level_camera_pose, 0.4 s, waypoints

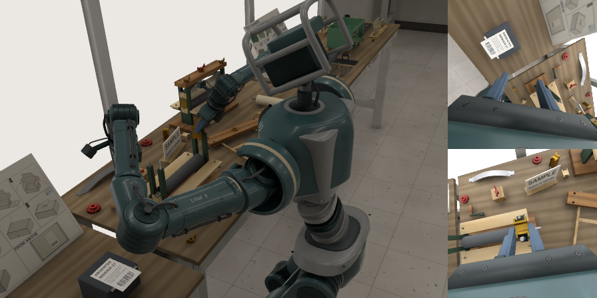R -122 762 1427, -48 84 27, 50 0 87, 25. L -300 679 989, -21 97 13, -32 -19 93, 58. Base. Camera 986, -3 51 86, 100 5 0
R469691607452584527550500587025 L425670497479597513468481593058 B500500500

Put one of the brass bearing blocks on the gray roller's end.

R470704607453584527550500587000
